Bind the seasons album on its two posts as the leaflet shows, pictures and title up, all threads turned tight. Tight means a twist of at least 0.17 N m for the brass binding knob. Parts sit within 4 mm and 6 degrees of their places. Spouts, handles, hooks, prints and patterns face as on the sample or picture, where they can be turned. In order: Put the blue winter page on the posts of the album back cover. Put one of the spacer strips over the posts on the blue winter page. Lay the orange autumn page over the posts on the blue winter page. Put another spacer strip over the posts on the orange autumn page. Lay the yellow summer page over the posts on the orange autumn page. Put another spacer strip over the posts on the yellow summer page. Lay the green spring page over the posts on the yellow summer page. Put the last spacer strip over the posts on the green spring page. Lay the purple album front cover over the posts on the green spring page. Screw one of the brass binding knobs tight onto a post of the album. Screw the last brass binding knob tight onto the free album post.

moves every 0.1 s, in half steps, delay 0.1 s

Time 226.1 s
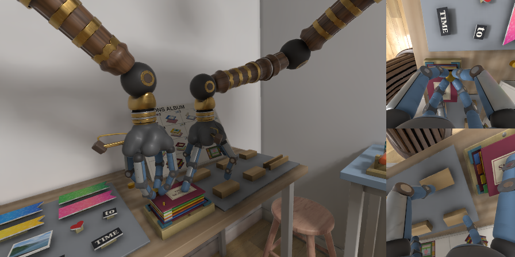C511 R510567393501600501415500553105t500437679i645500658m500562679r354500658e602472433 L470561359501600500406501534018t500518677i519500677m500481677r482501677e428415302

Ri489500508 L504500498500590500500e500504502
Ri490501508 L504498496500590500500e500502500
Ri492501506 L504498496502592500500e502504500
Ri491500507 L504500498502592500500e500500502
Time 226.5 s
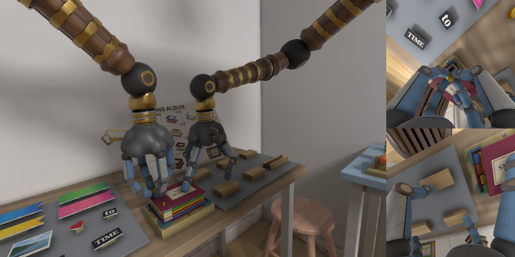C511 R510568393501600501415500553105t500437679i646500657m500562679r354500658e602472433 L471561359501600500451500587018t500518677i519500677m500481677r482501677e428415302

L504498498500592500500e500502502
L502498498500586502500e500504498
L502500498500554500500e500504498
Ri490500508 L502498498500520500500
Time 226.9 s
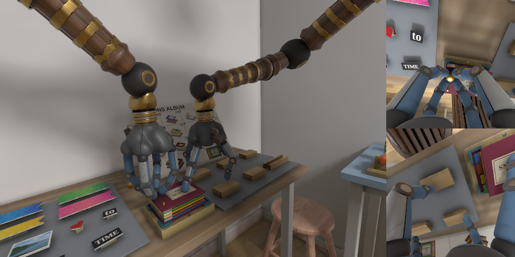C511 R510568393501600502415500553105t500437679i646500657m500562679r354500658e602472433 L471561359501600500508500600018t500518677i519500677m500481677r482501677e428415302

hold
Ri489501509
Lt501494497i491501495m501506497r509499495
Lt500498499i496500498m500502499r504500498
Lt500501500i501500500m500499500r499500500
L502496498t500501500i501500500m500499500r499500500
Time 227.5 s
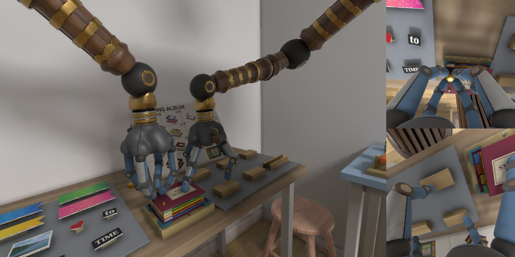C511 R510567393501600502415500553105t500437679i646500657m500562679r354500658e602472433 L471561359500600500510500600020t500519677i520500678m500480678r481501678e428415301

Ri490500509 L502494498500494500500t500502500i502500500m500498500r498500500
L502490498500456500500t500502500i502500500m500498500r498500500
L504488498500410500500m500498500
Ri491500507 L504492498500388500500m500498500r497500500e529578401
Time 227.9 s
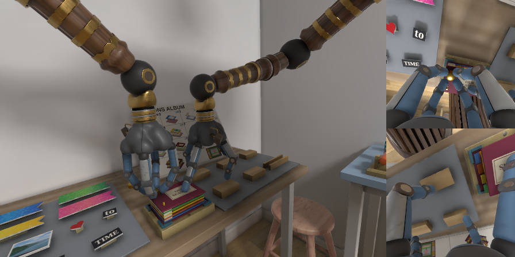C511 R510567393501600501415500553105t500437679i646500658m500562679r354500658e602472433 L471559359501600500474500597024t500522677i522500678m500478678r479501678e430420292

Ri491500508 L502498498500384502500t500502500i502500500m500498500r497499500e537588401
Ri493500506 L502500500500384502500t500503501i502500501m500497501r497499501
Ri493500506 L502500500500386502500i502500501r497499501e550590427
Ri494500505 L502500500498386502500t500502501i502500501r498500501
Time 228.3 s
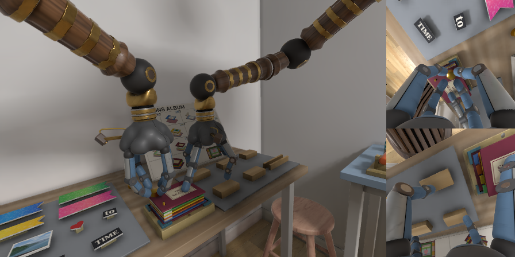C511 R510567393501600501415500553105t500437679i644500659m500562679r354500658e602472433 L471559359501600500405501530030t500525678i525500678m500475678r475500679e440439272

Ri494500505 L502498500500386500500e564592436
L502498500500394500500e549566459
Ri494500505 L502500498500404502500e518526490
Ri494500504 L502500500498408502500e500506504
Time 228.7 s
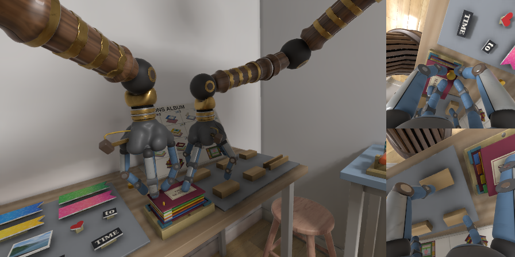C511 R510567393501600501415500553105t500437679i644500659m500562679r354500658e602472433 L471559359501600500408501460031t500525679i525500679m500475678r475500679e450453263

L502498502498408500500e498502504
Ri494500504 L502498500500408500500e498498504
Ri494500504 L502498498500408502500e496496502
Ri495501503 L502498498500408500500e498498502
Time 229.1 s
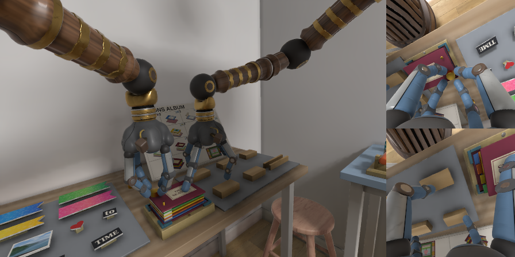C511 R510567393501600501415500553105t500437679i644500659m500562679r354500658e602472433 L471559359500600500457500410031t500525679i525500679m500475678r475500679e450453263

R506506502i497501502 L502498500500408500500e498498502
Ri498500501 L502500500500408500500e498498504
Ri499500499 L504500500500408500500e498500502
Ri500500498 L502498498500408500500e498498502
